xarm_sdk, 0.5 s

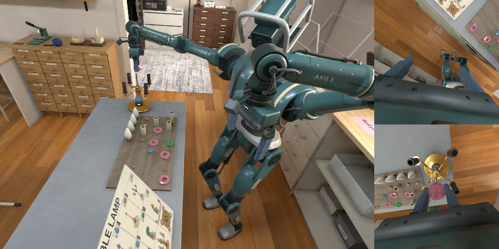R 473 -479 269, 0 0 -100, -37 -93 0, 36. L 370 348 402, 0 0 -100, 0 -100 0, 110. Base. Camera 688 653 763, -34 -71 -62, -92 40 5
right.set_servo_cartesian([473.0, -478.7, 268.5, -179.9, -0.1, -21.6])
right.set_gripper_position(280)
left.set_servo_cartesian([370.0, 348.2, 401.6, -180.0, 0.0, 0.1])
left.set_gripper_position(850)
base.move(0.0, 0.0, 0.0)

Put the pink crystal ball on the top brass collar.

right.set_servo_cartesian([480.5, -480.8, 250.4, -179.9, -0.2, -21.6])
right.set_gripper_position(8)
left.set_servo_cartesian([370.0, 348.3, 401.6, -180.0, 0.0, 0.1])
base.move(0.0, 0.1, 0.0)
